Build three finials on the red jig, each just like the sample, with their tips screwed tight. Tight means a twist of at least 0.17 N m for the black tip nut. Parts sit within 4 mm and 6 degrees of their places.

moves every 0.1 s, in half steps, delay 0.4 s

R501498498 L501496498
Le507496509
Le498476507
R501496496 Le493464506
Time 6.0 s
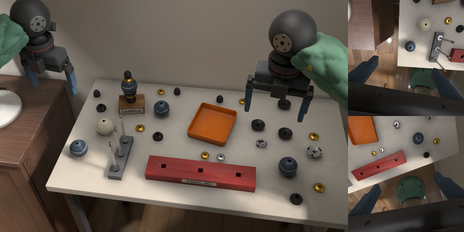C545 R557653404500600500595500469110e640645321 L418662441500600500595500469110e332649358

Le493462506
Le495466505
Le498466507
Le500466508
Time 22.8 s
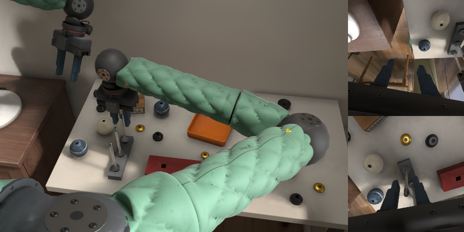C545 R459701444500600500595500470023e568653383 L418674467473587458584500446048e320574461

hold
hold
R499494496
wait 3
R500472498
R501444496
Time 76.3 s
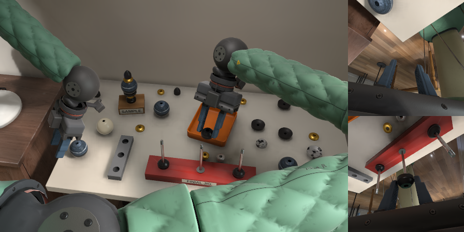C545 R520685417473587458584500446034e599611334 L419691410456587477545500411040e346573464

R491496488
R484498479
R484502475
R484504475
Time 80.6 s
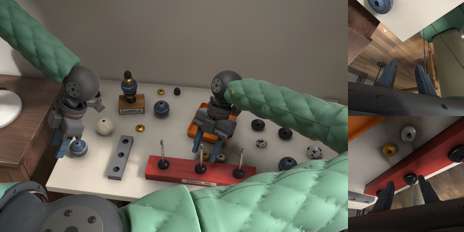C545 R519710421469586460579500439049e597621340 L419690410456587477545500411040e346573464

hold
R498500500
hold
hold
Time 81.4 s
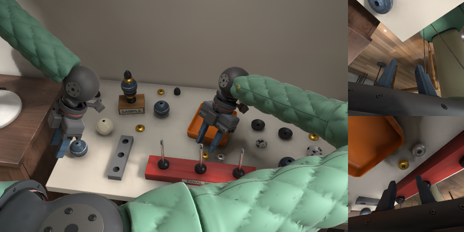C545 R520714430463586466567500426040e596622343 L419690410456587477545500411040e346573464

R500526498
R498512499
R498502499
R498498499
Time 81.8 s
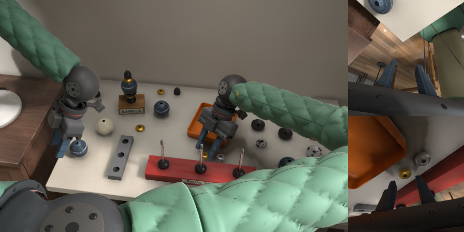C545 R520721430463586466567500426040e595625344 L419691410456587477546500411040e346573464

R498498499500500500475
hold
hold
hold
hold
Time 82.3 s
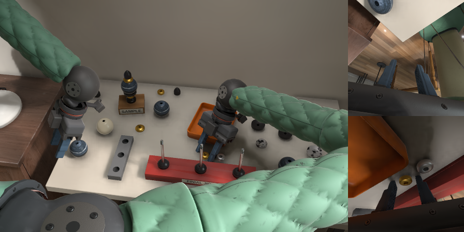C545 R521725430463586466567500426040e595627345 L419690410456587477545500411040e346573464

hold
R497472497e498488509 L515478509500504500500
R499446494 L536458520500510500500
R499420488 L555444538500516500500
R499406480 L566444551500520500500
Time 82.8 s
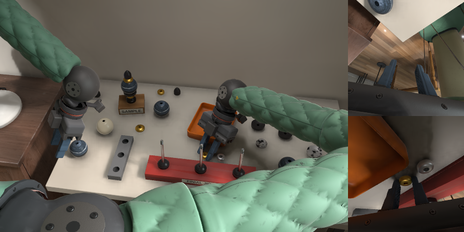C545 R520725430462586466567500426025e595627345 L419690410456587477545500411040e346573464

R497400470 L570456567500524500500e550490496
R497402462 L569472578500526500500e555500499
R496404460 L563490587502528500500e554512501
R496408460 L558506593502530500500e555524505
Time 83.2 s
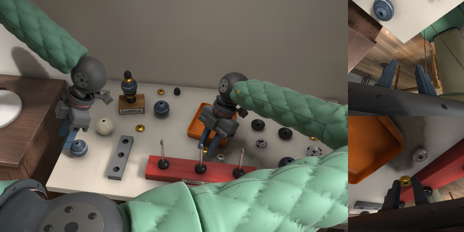C545 R521718429463587467567500426025e596623342 L424685413455587479541500409040e350570463

R495420464 L552518594502530500500e555536507
R497436472 L552524594500530500500e555538507
R498462482 L551528597502530500500e555538505
L553528598502530500500e557540504
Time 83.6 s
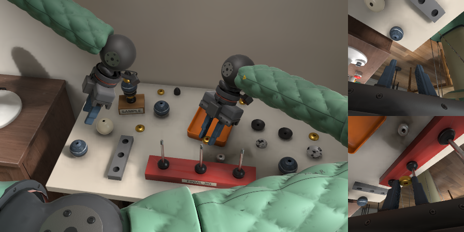C545 R520696422463587467567500426025e599616332 L441677431451586489522500402040e360568462

L551530597502530500500e556540502
L551530597501530498500e554540501
R496496499 L553528596501530498500e558544500
L552526594502530500500e562548499
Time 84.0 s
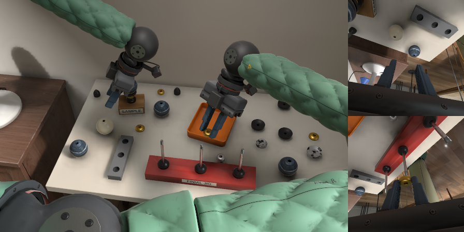C545 R520683416463587467567500426025e601612325 L452682451450586499501499400040e369573463

L553528598502532500500e561550497
L553530596501532498500e559550496
L552534594501532498500e563556495
L549544591504532499500e558564494
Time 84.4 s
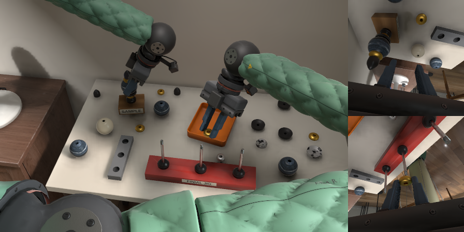C545 R520683416462586466567500426025e601612325 L464688471451587509480499402040e379580463

L545562580504534499500e560574493
L537574567502536500500e554578493
R498496499 L523574544501530498500e542572496
L510562522501522498500
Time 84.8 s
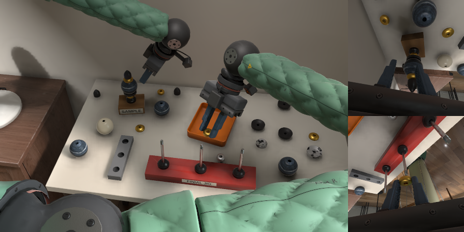C545 R520683416463586466567500426025e601612325 L476695492454587519459499409040e389587462

R497500497 L501536506
R497504497 L498510499
R497504497 L495500497502502500500
R498504499
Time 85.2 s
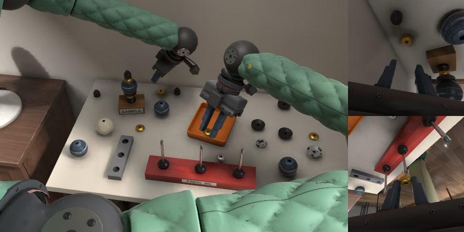C545 R520683416463586466567500426025e601612325 L484709506459587530440499420040e397599462

R498502499
R498500499 L498498500
hold
L498496499
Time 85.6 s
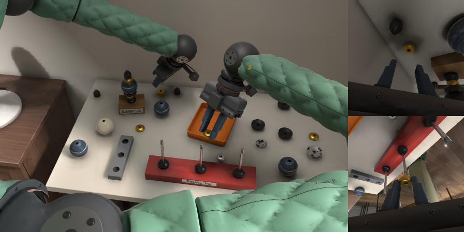C545 R520684416463586466567500426025e601612325 L485714507462587532435500424040e398602462

hold
hold
R490498492
R482500486
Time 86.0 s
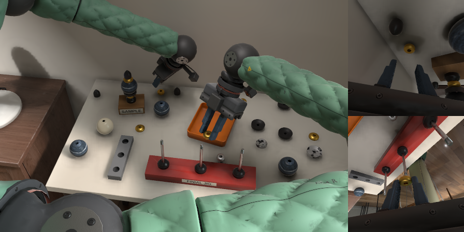C545 R520685416463586466567500426025e601613325 L485714507462586533435500424040e398602462

R479502483
R481504482
R484504487
R490504492
R495506495
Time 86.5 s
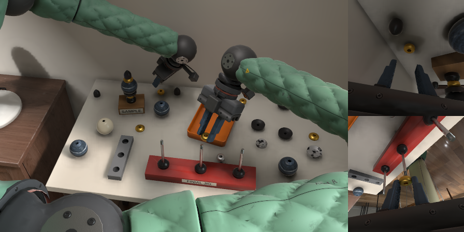C545 R518685414463586466567500426025e601613325 L485714507462586533435500424040e398602462

R497506497
R498506499e500500515
R498508499
R498508499
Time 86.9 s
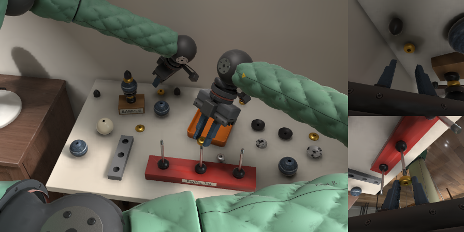C545 R516687412463586466567500426025e601614325 L485714507462586533435500424040e398602462

R498508499
hold
hold
hold
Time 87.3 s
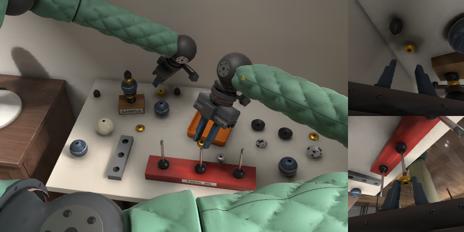C545 R516689412462586466567500426025e601614325 L485714507462586533435500424040e398602462

R498522499 L498518499
R498550499 L498540499e510566500
R498570499 L498548499
R498572500 L496540501e510566500
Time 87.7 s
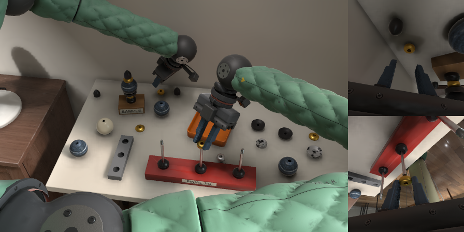C545 R516690412463586466567500426025e601614325 L485714507462586533435500424040e398602462

R498566499e494520526 L498524499
R497556497 L497514497500500500475
R498532499
R497516497
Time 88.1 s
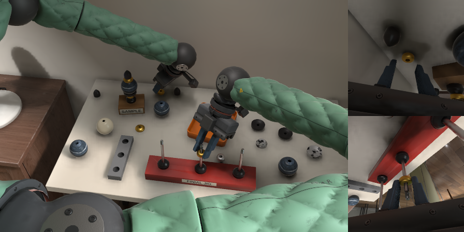C545 R516701412462586466567500426025e601617327 L485722507462586532435500424040e398609462

hold
hold
hold
hold
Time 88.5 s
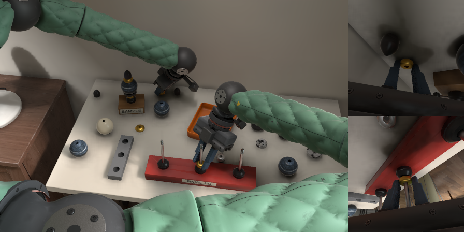C545 R516712412462586466567500426025e600621329 L485725507461586532435500424025e398613462

hold
R498498499501500498515
hold
R498498499500500500500
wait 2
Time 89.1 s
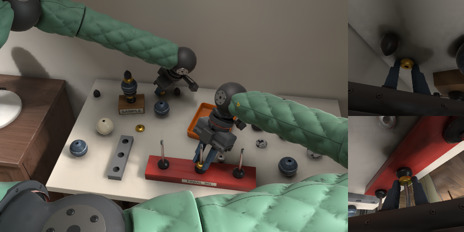C545 R516712412463586466567500426025e600621330 L485725507462586532435500424025e398613462

hold
R506486507 L495482497500496498500
R520470524500504500500 L495454497500488498500
R534460547500512500500 L497426488500478500500e513480495
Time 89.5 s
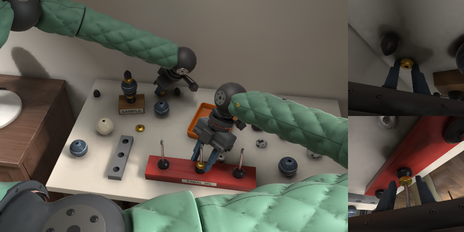C545 R516712412463587466567500426040e600621330 L485725507462586532435500424025e398613462

R546462569500522500500 L498410476500468500500e517472494
R547474583500530500500 L499414463500464500500e517476494
R545486590500536500500 L499424455500460500500e519484493
R541494591500538498500 L499440447500460502500
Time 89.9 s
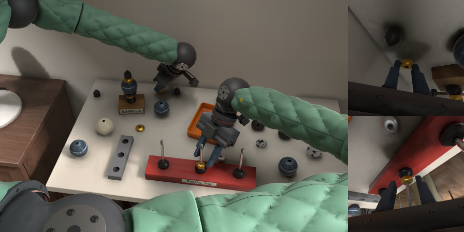C545 R518710414462587467566500425040e600620330 L484721507461587531438500422025e396611463

R540500587501538498500 L500452440500462502500
R539500589502538500500 L502460432498462500500
R541500589502538500500e485508549 L501470428498462500500e517510496
R541500589502538500500e484506553 L502474423500460500500e517508496
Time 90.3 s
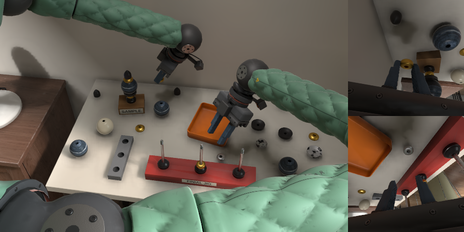C545 R529705433455586476547500412040e599618333 L485703499454587519463501407025e396602462

R541498591502538500500e482508554 L503478421500460500500e517510496
R541500589500538498500e481514554 L504480419500460500500e514514497
R540500587500538498500e479514557 L505482420498462500500e512514497
R540502587502538500500e477514557 L505484420498462500500e508516498
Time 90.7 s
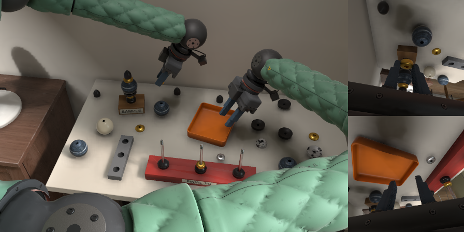C545 R538705452451586489522500402040e597620340 L485696485450587506489500401025e396599462

R540504587502538500500 L505482420500460498500e506516500
R539510581501538498500 L504482419500460498500e504514501
R535518574501540498500 L505482420500460500500e504508499
R529524559501536498500 L507482420498462500500e504510499
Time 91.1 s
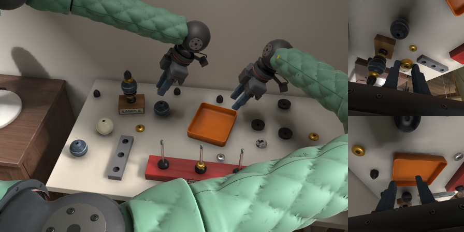C545 R546706469450586500498499400040e594620348 L487693471450586494513501401025e395598462

R518532539502528500500 L507482420498462500500e502510500
R509526518502518500500 L507482420500460500500
R501512504 L507482422500460500500
R498498500501504498500 L507480420500462498500
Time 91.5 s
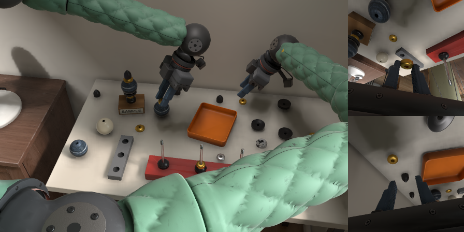C545 R555709488452586516468499405040e591621356 L488689452455587479544501410025e393597463

L507482422498462499500e500508502
L507484428498464499500e502500500
L507486438500468500500e502502500
L503494456500478500500e504514501
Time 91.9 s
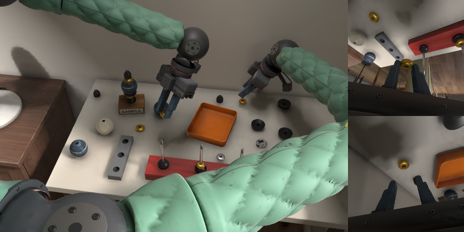C545 R558714492454586521458500409040e590624359 L490686438461587468564501423025e391596463

L501500479e506516500
R498498499 L496506493
L495504497
L496502499
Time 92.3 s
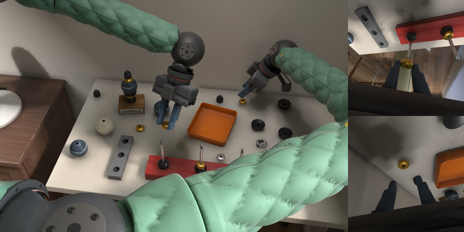C545 R557714492455587522457500410040e590624359 L492683422471587459583501444025e389594464

hold
hold
hold
L491500488
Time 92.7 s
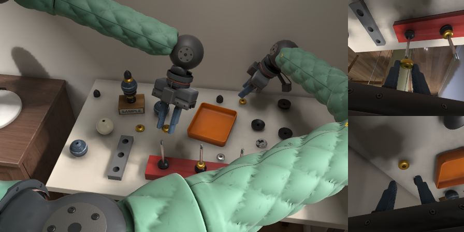C545 R557714492455587522457500410040e590624359 L492684421472586458584500446025e389595464

L484502479
L484502477
L484502479
L487504483
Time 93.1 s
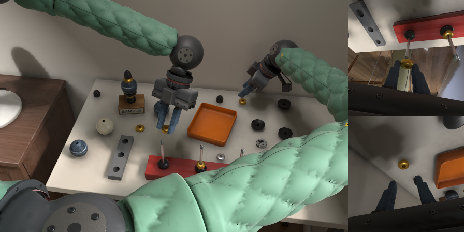C545 R557714492455587522457500410040e590624359 L492684421472586458584500445025e389595464

L491506490
L495506495
L498506499
L498506499
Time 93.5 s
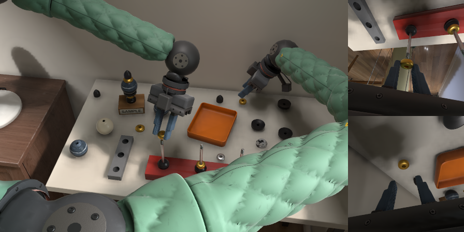C545 R557714492455587522457500410040e590624359 L489686416472587458584500445025e387595464

L498508499
L498508499e510514500
L498508499e510514500
Le512508497
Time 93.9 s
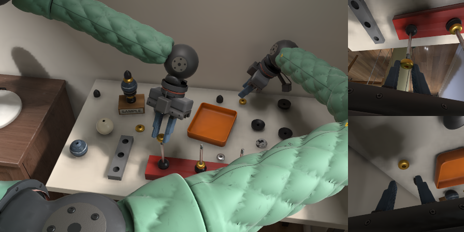C545 R557714492455587522457500410040e590624359 L489688416472586458584500445025e387596465

hold
hold
hold
R497518497 L498524499
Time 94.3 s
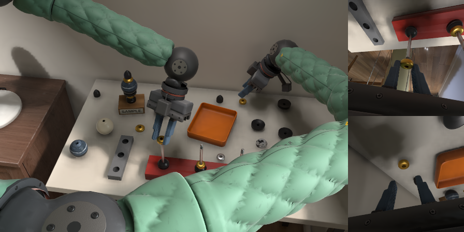C545 R557714492455587522457500410040e590623359 L489690416472586458584500445025e388597465

R497538497 L498550499
R498548499 L498570499
R498540499 L498572500e518556500
R497526497 L498570499e522550497
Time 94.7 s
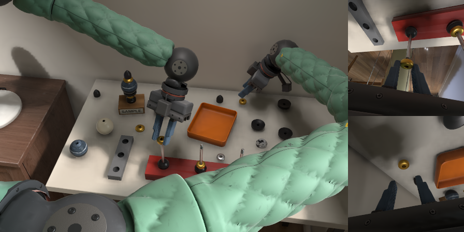C545 R558714492455587522457500410040e590624359 L489690416472587458584500445025e388597464

R497510497500500500475 L497554497
L495536497
L498514499
hold
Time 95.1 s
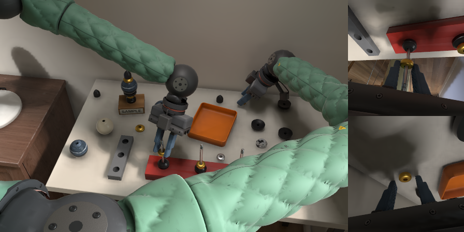C545 R557723492455587522457500410040e589628360 L489703416472586458584500445025e390606465

hold
hold
hold
hold
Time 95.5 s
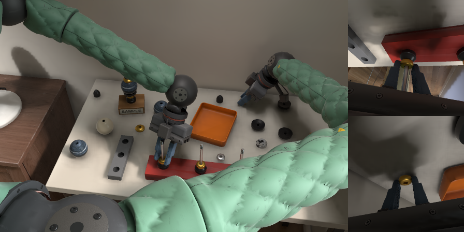C545 R557725491455587522457500410025e589629360 L489712416472586458584500445025e391610464

L498498499500500500515
hold
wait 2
R499480496500498500500 L502488508501500498500
R498456492500496500500 L510472524503502497500
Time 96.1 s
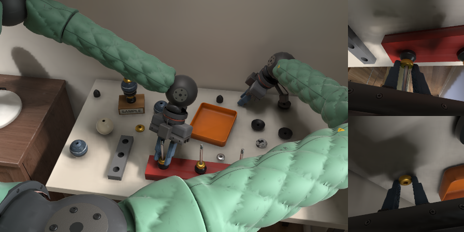C545 R557725491455587522457500410025e588630361 L489712416472586458584500445026e392611464

R494434477500488500500 L516458548503506497500
R488424453500476500500 L519454569505510497500e513482495
R487432433500468500500 L514460587509514494500
R487448423500464500500 L504472598511518493500
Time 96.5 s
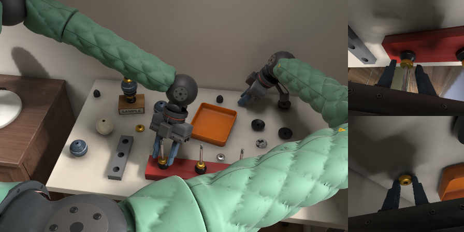C545 R557723491454586521458500409025e589629360 L489711417473587458584500445040e391610464

R485462421498462500500e511492479 L492492601511518493530e499506502
R484466419498462500500 L485502605510520491500e492504502
R487468421498462500500 L482510601510520491500e492508502
R486464419500462500500 L480512604510520491500e495518503
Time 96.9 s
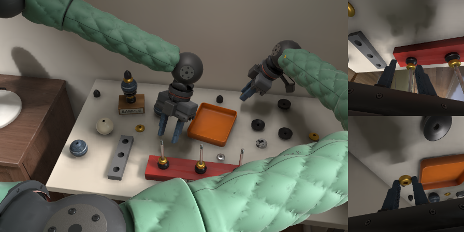C545 R556710481452587514474501403025e592624353 L493703432473589465579500439040e391605464

R486464419500462500500 L480512600510520489500e489520505
R486466417500462500500 L480512602510520489500e493520504
R488466420498462500500 L483510589508518490500
R488466420498462500500 L487508571506514492500
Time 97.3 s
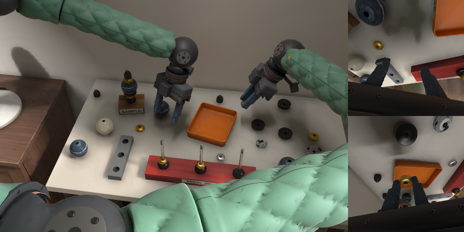C545 R553703465450587500501500400025e596621344 L490704454474593475569500428070e387603465

R488466420498462500500 L489506546505508495500
R488466418498464500500
R488466418498464500500e507490478 L498496500502502500500
R488466418500462500500
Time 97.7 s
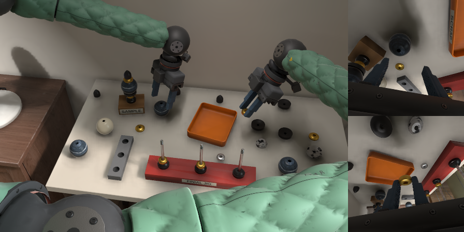C545 R551696448452587487527501404025e599618334 L487707475478596483559499419070e383605467

R488466420500462500500
R488466420498462499500
R490468428498466499500
R490472436498470500500
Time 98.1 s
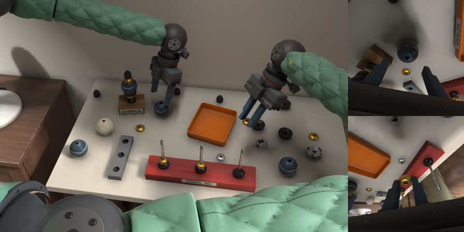C545 R549691433456587476549500413025e601616325 L486708479479597485557500418070e381606467

R493482456498478500500
R497496478
R498504492
R497506497500500500500
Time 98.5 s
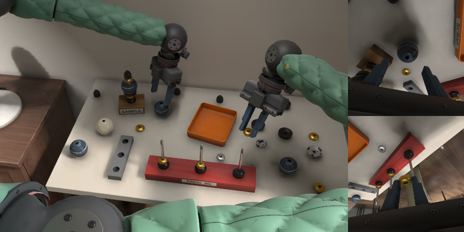C545 R547684416465587465572500430025e602614316 L486708479478597485557500418070e381606467

hold
R498498499
R498498499
hold
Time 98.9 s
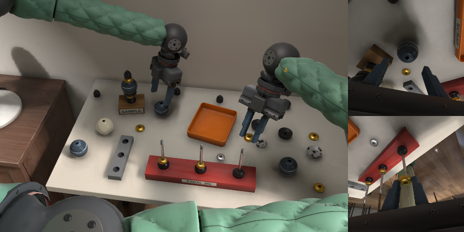C545 R547684412468586462576500435025e602615313 L486708479478597485557500418070e381606467

hold
hold
R489498490e498496509
R483498482
